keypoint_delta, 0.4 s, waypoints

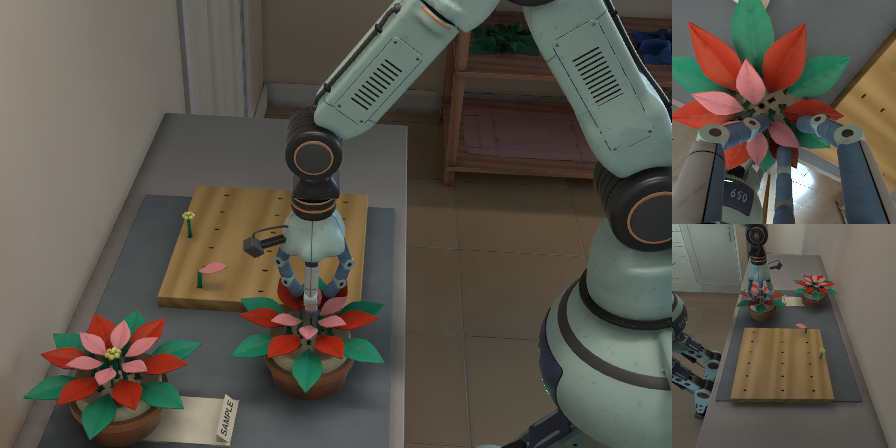R -15 846 996, 0 100 0, 3 0 100, 37, tips 0 -28 147, 22 13 146, -23 13 147. Base. Camera 976, 1 59 81, 100 -2 0

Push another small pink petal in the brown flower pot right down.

R500489502500499496500499505t500501500i500500500m500500500 B500500500
